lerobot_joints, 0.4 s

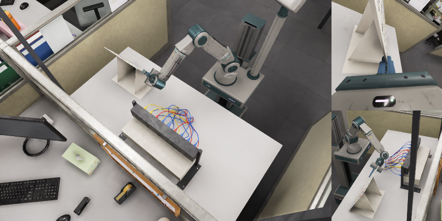R joints 40 35 16 103 -74 70 96, 439 -404 169, -33 -76 -56, -87 0 50, 3. Torso joints 499. Base. Camera 1088 348 1431, -35 -33 -88, -63 77 -4
{"j1.pos": 39.7, "j2.pos": 34.6, "j3.pos": 16.2, "j4.pos": 103.2, "j5.pos": -73.9, "j6.pos": 70.2, "j7.pos": 95.6, "grip.pos": 2, "t1.pos": 498.5, "forward.pos": 0.0, "left.pos": 0.0, "turn_left.pos": 0.0}

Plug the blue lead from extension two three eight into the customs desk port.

{"j1.pos": 35.3, "j2.pos": 32.7, "j3.pos": 17.3, "j4.pos": 107.0, "j5.pos": -71.1, "j6.pos": 73.1, "j7.pos": 99.6, "grip.pos": 0, "t1.pos": 498.6, "forward.pos": 0.0, "left.pos": 0.0, "turn_left.pos": 0.0}
